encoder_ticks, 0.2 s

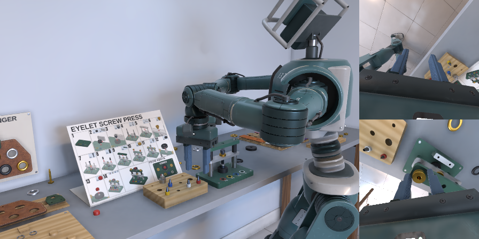R joints 85 22 -88 108 -94 92 -101, 382 -28 160, 0 0 -100, 14 -99 0, 36. L joints 89 80 -85 125 -88 93 -60, 347 332 196, 0 -1 -100, 96 -27 0, 45. Torso joints 430. Base. Camera 134 1192 540, 28 -93 -22, -96 -29 -3
3012,2296,1052,3281,976,3096,894,36,3058,2963,1085,3475,1052,3106,1361,45,430,0,0,2048

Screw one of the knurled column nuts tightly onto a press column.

3018,2295,1045,3281,979,3092,588,36,3058,2963,1085,3475,1052,3106,1361,45,430,0,0,2048
